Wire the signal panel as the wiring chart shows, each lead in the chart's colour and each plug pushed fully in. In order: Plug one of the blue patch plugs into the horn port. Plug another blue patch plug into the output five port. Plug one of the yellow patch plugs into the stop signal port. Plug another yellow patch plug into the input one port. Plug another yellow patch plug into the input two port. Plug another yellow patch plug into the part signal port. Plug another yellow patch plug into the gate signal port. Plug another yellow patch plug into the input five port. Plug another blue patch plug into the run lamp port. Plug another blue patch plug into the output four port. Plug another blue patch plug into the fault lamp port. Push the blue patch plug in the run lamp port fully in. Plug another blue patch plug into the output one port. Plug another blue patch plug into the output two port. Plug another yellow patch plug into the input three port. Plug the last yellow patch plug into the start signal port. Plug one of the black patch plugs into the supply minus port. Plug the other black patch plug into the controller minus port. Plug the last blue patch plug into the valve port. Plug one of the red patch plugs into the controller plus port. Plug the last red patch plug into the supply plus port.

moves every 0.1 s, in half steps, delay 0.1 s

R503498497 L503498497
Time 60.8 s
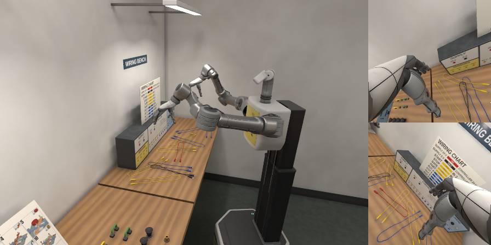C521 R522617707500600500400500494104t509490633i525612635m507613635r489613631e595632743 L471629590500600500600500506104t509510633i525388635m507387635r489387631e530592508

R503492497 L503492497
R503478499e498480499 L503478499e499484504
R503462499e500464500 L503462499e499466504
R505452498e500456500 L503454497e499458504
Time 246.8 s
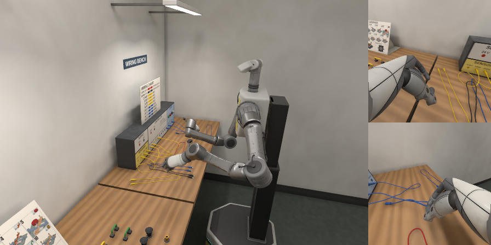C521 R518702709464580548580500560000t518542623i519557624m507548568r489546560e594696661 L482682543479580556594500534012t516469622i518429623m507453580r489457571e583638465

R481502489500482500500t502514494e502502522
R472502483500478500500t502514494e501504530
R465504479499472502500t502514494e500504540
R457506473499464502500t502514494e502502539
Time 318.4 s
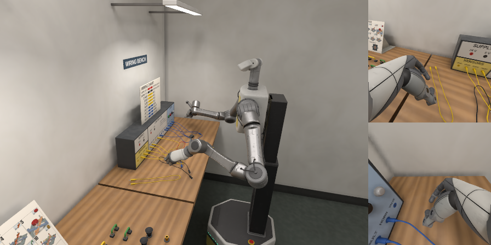C521 R516700793443580518549515586012t516531622i518571624m507547580r489543571e614678744 L485682558480580557594500534013t516469622i518429623m506453580r489457571e592660490

R568504397506524496500e530544447
R568506397507524494500e525540443
R568506399507524494500e519540437
R566506399506524496500e510552405
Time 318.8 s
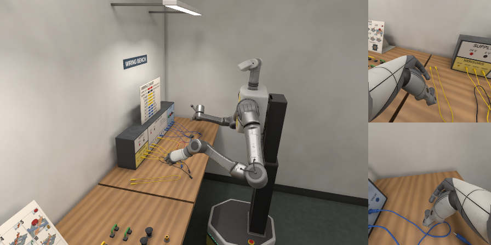C521 R529700774449580531562510578012t516531622i518571624m507547580r489543571e621688732 L485682558480580557594500534013t516469622i518429623m506453580r489457571e592660490

R566508399507524494500e501562366
R565518400507526494500e499556342
R563534406507526494500e512538359
R549552426507522494500
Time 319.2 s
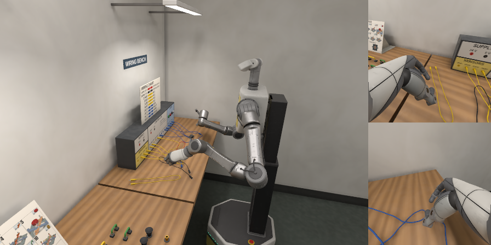C521 R545706751459580544577503564012t516531622i518571624m507547580r489543571e623699702 L485682558480580557594500534013t516469622i518429623m506453580r489457571e592660490

R526568459504518495500
R511564483501512496500
R504546495
R503524499
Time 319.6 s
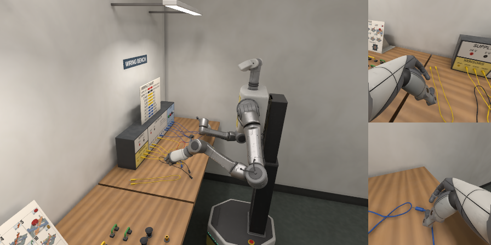C521 R547717747465580549581500559012t516531622i518571624m507547580r489543571e626700693 L485682558480580557594500534013t516469622i518429623m506453580r489457571e592660490

R503508499500500500500
R502502501
hold
hold
hold
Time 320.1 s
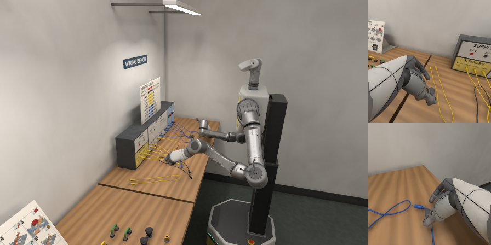C521 R547718747465580549581500559012t516531622i518571624m507547580r489543571e626700693 L485682558480580557594500534013t516469622i518429623m506453580r489457571e592660490

hold
hold
R503500503
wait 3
R496502516e494498517
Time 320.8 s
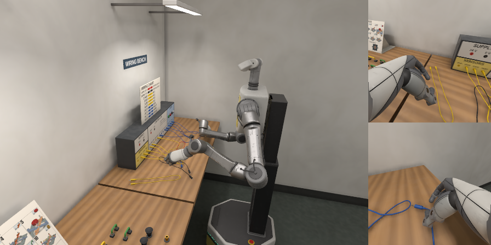C521 R547718748465580549581500559012t516531622i518571624m507547580r489543571e626700693 L485682558480580557594500534013t516469622i518429623m506453580r489457571e592660490

R491506531
R486512542500498500500
R486518544
R491522529
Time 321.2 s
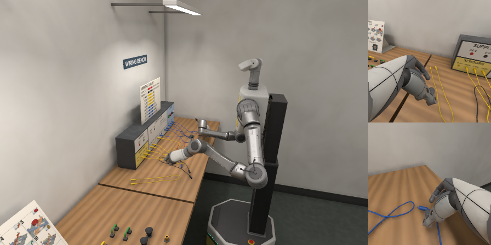C521 R545721755465580549581500559012t516531622i518571624m507547580r489543571e623699698 L485682558480580557594500534013t516469622i518429623m506453580r489457571e592660490

R498522512
R500520504
R504518501
R504512501
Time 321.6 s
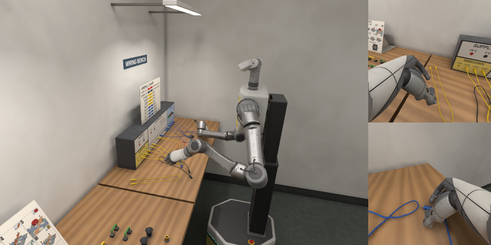C521 R544726757465580549581500559012t516531622i518571624m507547580r489543571e624699698 L485682558480580557594500534013t516469622i518429623m506453580r489457571e592660490

R502506501
hold
hold
Rt500502500i500498500
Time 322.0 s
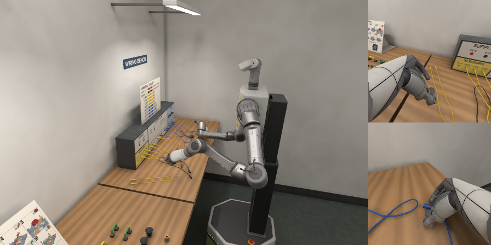C521 R544727757464580549581500559010t517532622i518570624m507547580r489543571e624699698 L485682558480580557594500534013t516469622i518429623m506453580r489457571e592660490

Rt501505500i501495500
hold
Rt501505500i501495500
Rt501505500i500495500
Ri500495500
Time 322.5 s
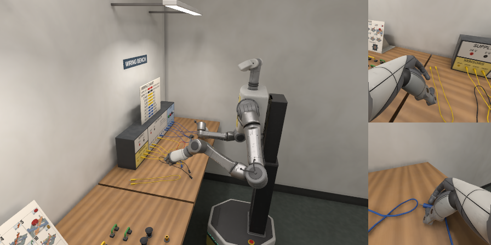C521 R544727757464580549580500559002t518538622i519564624m507547580r489543571e624699698 L485682558480580557594500534013t516469622i518429623m506453580r489457571e592660490

Rt500501500i500495500
Rt500503499i500496498m500500499r500500499
Rt500508497i501492496m500500497r500500497
Rt501512495i502489494m500500496
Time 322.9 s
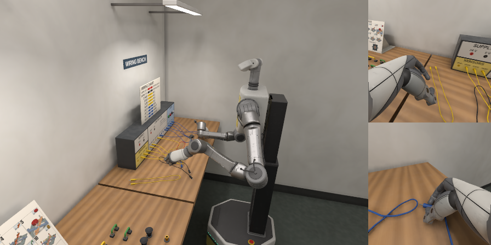C521 R544727757464580549580500559000t518539622i519562624m507547579r489543570e624699698 L485682558480580557594500534013t516469622i518429623m506453580r489457571e592660490

Rt500508497i501494496r500500497
Rt500504499i501497498m500500497r500500497
Rt500504499m500500497r500500497
Rt500504499m500500497r500500497
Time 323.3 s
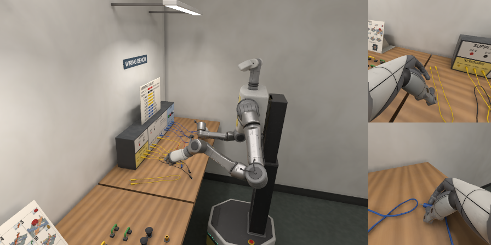C521 R544727757464580549580500559000t518539622i519563623m507547574r489543566e624699698 L485682558480580557594500534013t516469622i518429623m506453580r489457571e592660490

R502492501m500500497r500501497
R502478501
R499458502499498502500t500505498i500495498m500500497r500501498e497498514
R497440501497494503500e496498518
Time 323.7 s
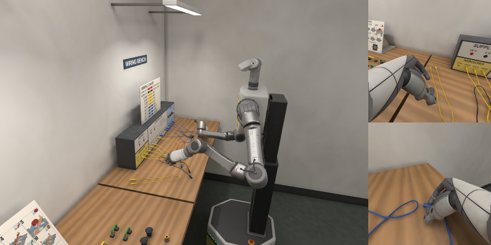C521 R543720757463580548580501560000t518539622i519563623m507547570r489544563e623699699 L485682558480580557594500534013t516469622i518429623m506453580r489457571e592660490

R482428491494488504500t500505498m500501498r500501498e484498513
R453422478491480507500t500506498i501494498e463496512
R425442466490476509500t500507498i501493497m500501499r500501499e448494508
R405474456489474511500t500506498i501494498m500501499r500501499e441494499
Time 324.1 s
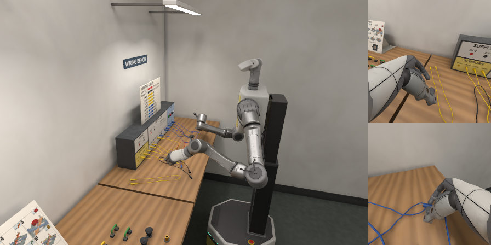C521 R533707752454580538571508570000t518539622i519562623m507548569r489545561e616698702 L485682558480580557594500534013t516469622i518429623m506453580r489457571e592660490

R396492453488474510500t500507498i501494497r500501499e438492494
R396498453486474508500t500508497i501492496e437490491
R394500452486474508500t501509497i502491496e437488491
R395500450486474510500t501511496i502490495e438486494
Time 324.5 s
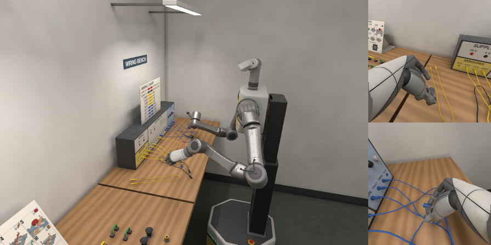C521 R509706741443580520556519581000t518540622i519562623m507549568r489546560e602696700 L485682558480580557594500534013t516469622i518429623m506453580r489457571e592660490

R395502450486472508500t501511496
R394502452485472507500t501511496i502489495e438476513
R392504458485472507500t501511496e438464552
R391512466485474505500t501511496e438454575
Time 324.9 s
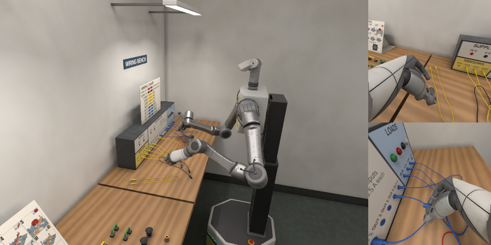C521 R481708728437578497535531588000t518540622i520562623m507549568r489546560e588691704 L485682558480580557594500534013t516469622i518429623m506453580r489457571e592660490

R404522483488480504500t500511496e438458552
R424526497t500511496i501490495e445468516
R445524503t500511496
R466518506t500511496
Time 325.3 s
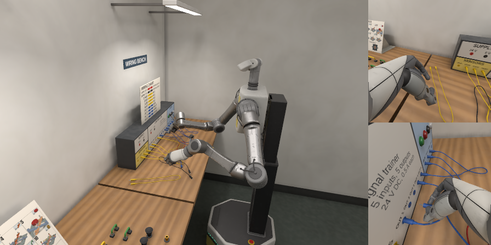C521 R466712726437577490529535589000t518540622i519562623m507549568r489546560e576683710 L484682558480580557594500534013t516469622i518429623m506453580r489457571e592660490

R482512508t501511496
R493506506t501511496
R500504504t500509496i501491496
Rt500506498i501495498m500500499
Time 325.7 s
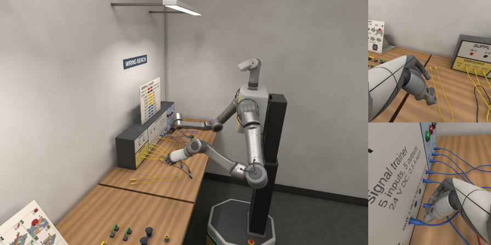C521 R463714727437577490529536589000t518540622i519562623m507549568r489546560e574682710 L485682558480580557594500534013t516469622i518429623m506453580r489457571e592660490

Rt500505498i501496498
R502498501t500505498m500499500
Rt500505498m500500501r500500501
Rt500505498
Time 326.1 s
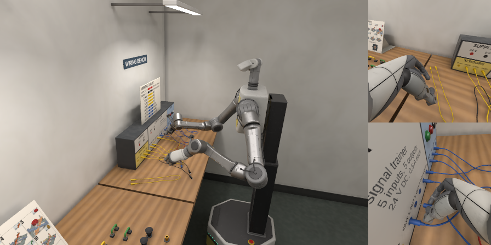C521 R463714727437577490529535589000t518540622i519562624m507548568r489546561e574682710 L485682558480580557594500534013t516469622i518429623m506453580r489457571e592660490

Rt500505498
R499498502498498499500t500505498
R493498502497496497500t500505498
R490498503499496497500t500505498
R492498504t500505499
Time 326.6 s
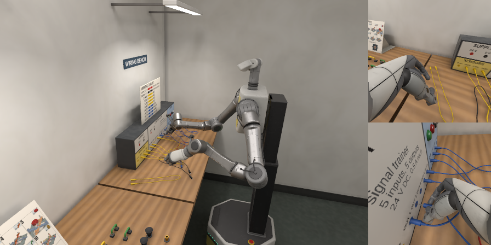C521 R461715727438578488527536589000t518539622i519562624m507549568r489546561e572681710 L485682558480580557594500534013t516469622i518429623m506453580r489457571e592660490

R492498504t500505499
R492498504t500505498
R497498503t500505498
R499498502t500505498
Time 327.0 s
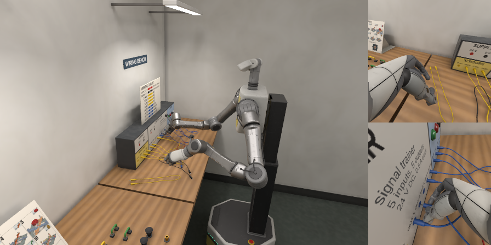C521 R459715728438578488527536589000t518539622i519562623m507549568r489546561e571680710 L485682558480580557594500534013t516469622i518429623m506453580r489457571e592660490

Rt500505498
Rt500505498
Rt500505498
Rt500505499
Rt500506499i501494498
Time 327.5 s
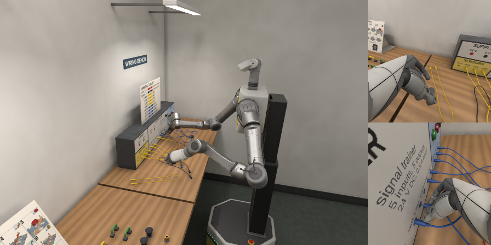C521 R459715728438578488527536589000t518540622i519562623m507549568r489546561e571680710 L485682558480580557594500534013t516469622i518429623m506453580r489457571e592660490

Rt500511496i502490495m500499501r500500501
Rt501517492i503484491
R499498502t502522490i504479488
R497498503t502520491i503481489m500501499r500500499
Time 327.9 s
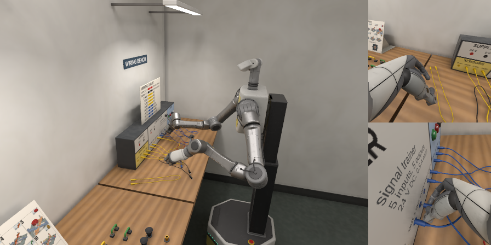C521 R459715728438578488527536589000t518540622i521561623m507548569r489546562e570679710 L485682558480580557594500534013t516469622i518429623m506453580r489457571e592660490

R494498504t501517493i502485492m500501498r500500498
R490498505t501520491i503483491
R488498504t502522490i503481489
R485498505t502524488i501478487
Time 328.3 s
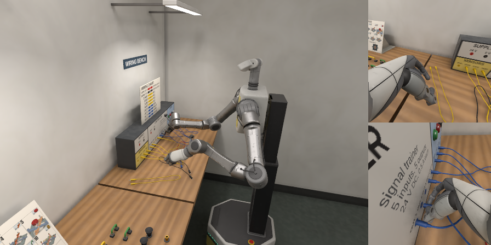C521 R458715728438578488527536589000t518540622i522561623m507549567r489546560e569678710 L485682558480580557594500534013t516469622i518429623m506453580r489457571e592660490

R485500505t502525487i502477485
R490500505t503526487i504478486
R492500504t502526487
Rt503526487
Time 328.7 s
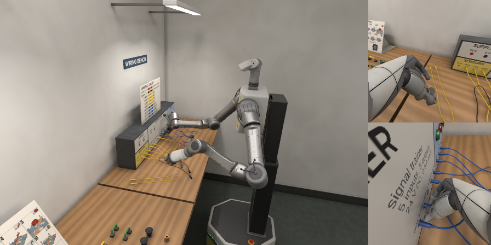C521 R456714729438578488527536589000t518540622i520561623m507549567r489546560e568677710 L485682558480580557594500534013t516469622i518429623m506453580r489457571e592660490

Rt503526487
Rt503526487
Rt503526487
Rt503526487
Rt502525488i504479488
R495500502t501513495i502489495
R499500502t500499500i500499500
R502500501i500501500
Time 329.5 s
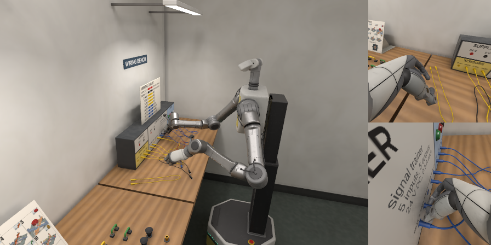C521 R456714729438577488527536589000t518539622i519561623m507549567r489546560e568678710 L485682558480580557594500534013t516469622i518429623m506453580r489457571e592660490

Rt500499500
R503498499i500501500
R504494501t500499500i500501500
R511480506t499495500i499506500m500500501r500499501
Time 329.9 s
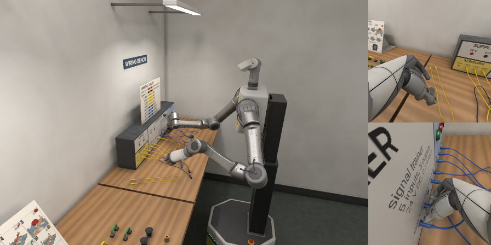C521 R456714729438578488527536589002t518538622i519563623m507549567r489546560e568678710 L484682558480580557594500534013t516469622i518429623m506453580r489457571e592660490

R519458511t499493500i499509500m500499506r500498505e506498517
R542446503501494498500i499507500m500498508r500499507e525508524
R567444487504486500500m500498508r500500507e547524522
R592446483509476499500m500500506r500499506e572534529
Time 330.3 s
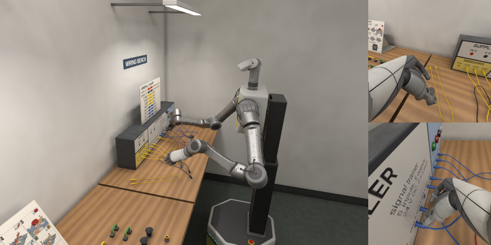C521 R467702728439578485521533592012t517531622i518571623m507546576r489545568e575681714 L485682558480580557594500534013t516469622i518429623m506453580r489457571e592660490

R607454487513466500500m500500504e594534546
R615462507515460501500e609526562
R617466529515456501500m500500502r500500501e620512573
R616468543515456501500r500500501e630496581
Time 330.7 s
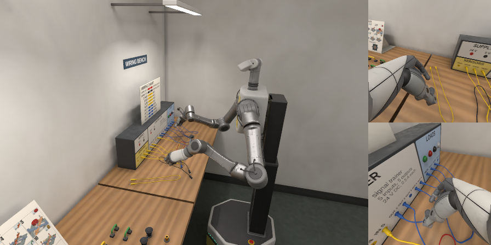C521 R489695729443579478496524597012t516531622i518571623m507547579r489544571e598686727 L485682558480580557594500534013t516469622i518429623m506453580r489457571e592660490

R614470549516456504500e638480583
R613470551515456506500e647466581
R615468552512456507500e656452575
R615468552512456509500e663434565
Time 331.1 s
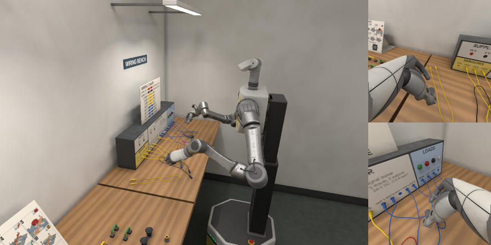C521 R517687741449580469460510591012t516531622i518571623m507547580r489544571e630680744 L485682558480580557594500534013t516469622i518429623m506453580r489457571e592660490

R615470552512458509500e667414556
R601472544512462509500
R579476534507470509500
R550484521504482506500
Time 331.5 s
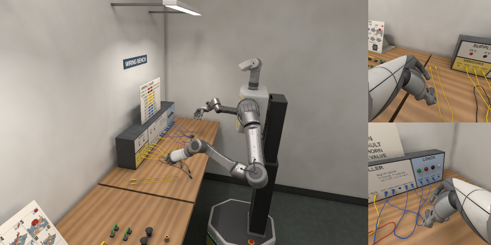C521 R536682748453580463439502579012t516531622i518571623m507547580r489544571e662662753 L485682558480580557594500534013t516469622i518429623m506453580r489457571e592660490

R521494508501492503500
hold
hold
R502498501
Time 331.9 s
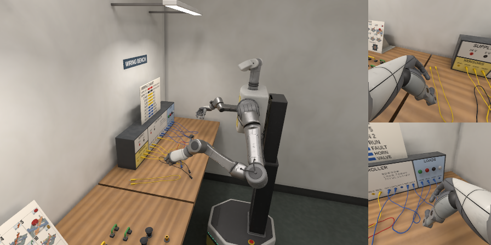C521 R538682749454580461436500577012t516531622i518571623m507547580r489544571e665659753 L484682558480580557594500534013t516469622i518429623m506453580r489457571e592660490

B500498495
B501492481
B502484463
B502478449
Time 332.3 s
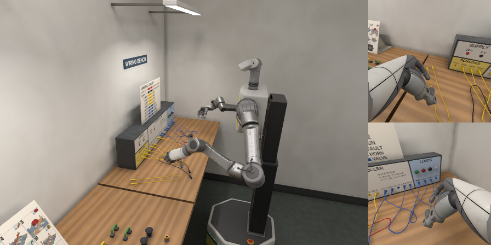C521 R549681760451580466443500582012t516531622i518571623m507547580r489544571e674659754 L481682574485579559597500526013t516469622i518429623m506453580r489457571e585660496

B502475442
B502475441
B502478449
B501484463
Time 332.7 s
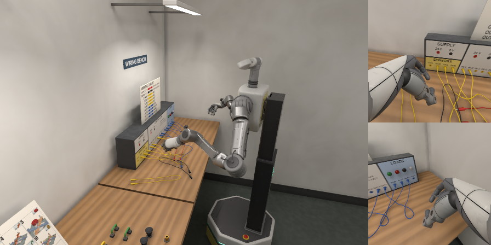C521 R576682783445579473457501590012t516531622i518571623m507547580r489544571e698659755 L478682610494580560600500510013t516469622i518429623m506453580r489457571e567660515

B501492481
hold
hold
hold
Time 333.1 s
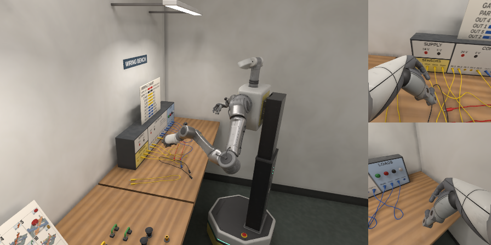C521 R579682784445580475459500591012t516531622i518571623m507547580r489544571e703659754 L477682613495580560600500508013t516469622i518429623m506453580r489457571e563660520

hold
hold
hold
hold
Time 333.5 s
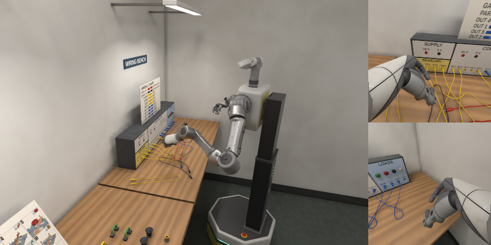C521 R579682784445580475459501591012t516531622i518571623m507547580r489544571e703659754 L478682614495580560600500508013t516469622i518429623m506453580r489457571e563660520

L488504487500488500500
L475510476500474500500
L465516468500464500500
L455520460500456500500
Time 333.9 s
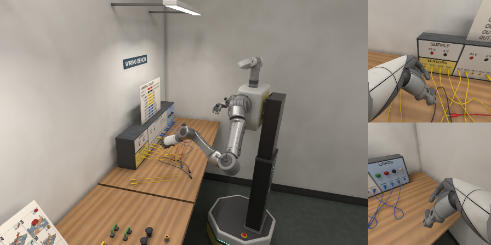C521 R579682784445580475459501591012t516531622i518571623m507547580r489544571e703659754 L471685608483580558596499528013t516469622i518429623m506453580r489457571e565667524

L449524453499448502500
L444526451499444502500e493558566
L442526450500442500500e480552570
L442526450498442499500e472546575
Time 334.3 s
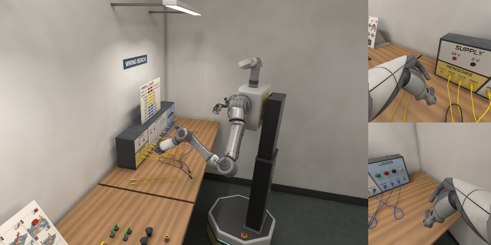C521 R579682784445580475459501591012t516531622i518571623m507547580r489544571e703659754 L459690598464580549580499560013t516469622i518429623m506453580r489457571e564679537

L441524452497442501500e465540577
L441524452499440502500e456532578
L441526452499440502500e450524577
L440526454498442499500e442516576
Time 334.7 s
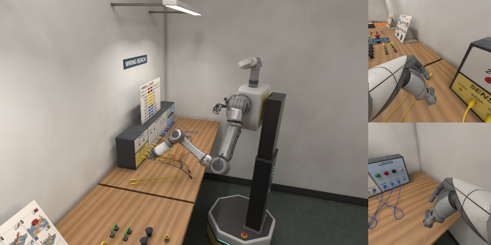C521 R579682784445580475459501591012t516531622i518571623m507547580r489544571e703659754 L445695587447579529547499588013t516469622i518429623m506453580r489457571e555686553

L440530454498442499500e437508577
L442536455497442501500e435502576
L450548462497442501500e437496577
L460558470498442499500e439492578
